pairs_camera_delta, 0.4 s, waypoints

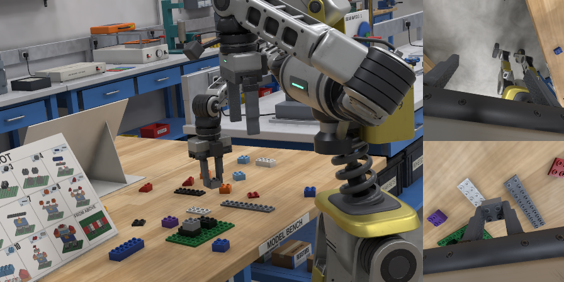R 4 108 1924, 9 97 22, 86 -19 47, 30. L 56 -35 1216, 8 97 23, -21 -21 96, 110. Base. Camera 628, -8 -97 -23

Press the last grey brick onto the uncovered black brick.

R: position x=-18 y=+31 z=-92 rotation rx=-1.2 ry=-13.6 rz=-3.1 grip=-10 | L: position x=+0 y=+0 z=+0 | base forward=+0 left=+0 turn_left=+0.0
